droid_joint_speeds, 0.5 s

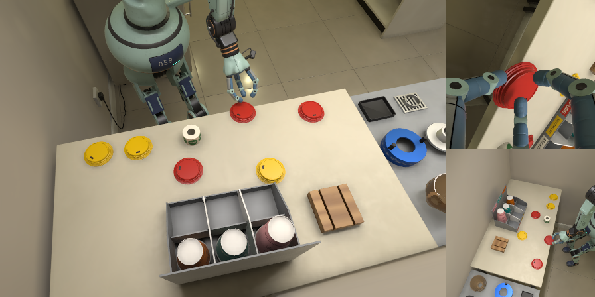R joints -26 34 142 29 -42 16, 394 129 41, 62 -1 -79, 74 -33 59, 36, tips 0 -27 146, 22 13 146, -22 13 146. Torso joints 280. Base. Camera 876 -314 823, -39 28 -88, 58 82 0

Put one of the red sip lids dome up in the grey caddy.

[-0.48, 0.50, -0.06, 0.76, -0.89, 0.00, 0.72, 0.000, 0.000, 0.000, 0.000, 0.000, 0.000, 0.000, 0.000, 0.000, 0.000, 0.000, 0.000, 0.000]
